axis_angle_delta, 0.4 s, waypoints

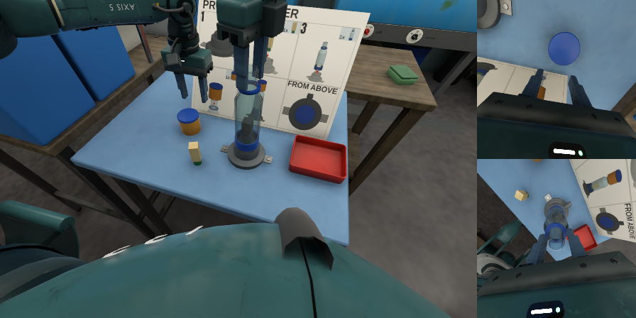R 441 80 980, 0 0 -100, 92 -40 0, 40. L 544 253 846, 0 0 -100, 8 100 0, 50. Base. Head 14 51. Camera 103 18 1170, 61 15 -78, 24 -97 0

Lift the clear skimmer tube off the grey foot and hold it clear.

right position: 0.0 0.0 0.0; rotation: -0.01 0.00 -1.00 16.4
left position: 0.0 0.0 0.0
